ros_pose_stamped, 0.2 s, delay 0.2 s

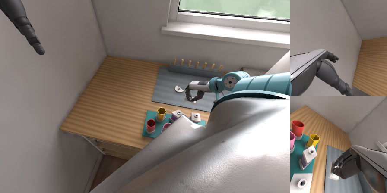R 217 -465 136, 1 0 -100, 99 10 1, 6, tips 15 36 124, 21 57 125, 4 58 125. L 472 -27 499, 0 0 -100, -100 0 0, 96, tips 15 12 123, 21 -106 124, 4 -106 125. Base. Head -40 54. Camera 81 -47 660, 45 -38 -81, -64 -77 0
right_pose: {position: {x: 0.2166, y: -0.4649, z: 0.1358}, orientation: {x: 0.670, y: 0.742, z: 0.003, w: 0.004}}
right_gripper: {position: 0.0061}
right_thumb: {thumb_x: 0.0154, thumb_y: 0.0364, thumb_z: 0.1236}
right_index: {index_x: 0.0207, index_y: 0.0573, index_z: 0.1253}
right_middle: {middle_x: 0.0035, middle_y: 0.0577, middle_z: 0.1246}
left_pose: {position: {x: 0.4723, y: -0.0274, z: 0.4993}, orientation: {x: 0.707, y: -0.707, z: 0.000, w: 0.001}}
left_gripper: {position: 0.0960}
left_thumb: {thumb_x: 0.0152, thumb_y: 0.0120, thumb_z: 0.1231}
left_index: {index_x: 0.0212, index_y: -0.1057, index_z: 0.1242}
left_middle: {middle_x: 0.0041, middle_y: -0.1062, middle_z: 0.1253}
base: {forward: 0.0000, left: 0.0000, turn_left: 0.000}
head: {pan: -0.696, tilt: 0.941}

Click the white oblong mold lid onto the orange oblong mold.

right_pose: {position: {x: 0.1280, y: -0.4212, z: 0.1519}, orientation: {x: 0.660, y: 0.751, z: 0.001, w: -0.001}}
right_gripper: {position: 0.0000}
right_thumb: {thumb_x: 0.0168, thumb_y: 0.0506, thumb_z: 0.1184}
right_index: {index_x: 0.0200, index_y: 0.0471, index_z: 0.1213}
right_middle: {middle_x: 0.0040, middle_y: 0.0530, middle_z: 0.1227}
left_pose: {position: {x: 0.4724, y: -0.0273, z: 0.4993}, orientation: {x: 0.707, y: -0.707, z: 0.000, w: 0.000}}
base: {forward: -0.0001, left: 0.0001, turn_left: 0.000}
head: {pan: -0.694, tilt: 0.939}
